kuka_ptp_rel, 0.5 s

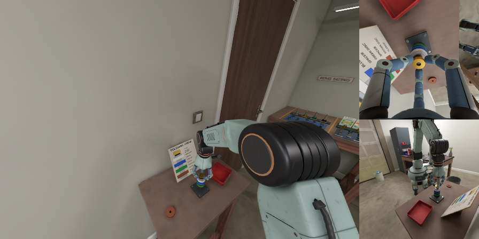R joints -6 26 94 -1 52 -156, 508 51 127, 0 0 -100, -95 31 0, 28, tips 0 -23 146, 19 10 146, -19 10 146. Torso joints 282. Base. Camera 64 204 702, 89 -6 -45, -7 -100 0

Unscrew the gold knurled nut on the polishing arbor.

PTP_REL {A1 0.13, A2 -0.13, A3 0.17, A4 0.40, A5 -0.21, A6 56.59}
GRIP(31.8)
SET_thumb({thumb_x 0.0, thumb_y -0.9, thumb_z 1.0})
SET_index({index_x 2.8, index_y 1.1, index_z 0.5})
SET_middle({middle_x -2.0, middle_y 0.9, middle_z 0.0})
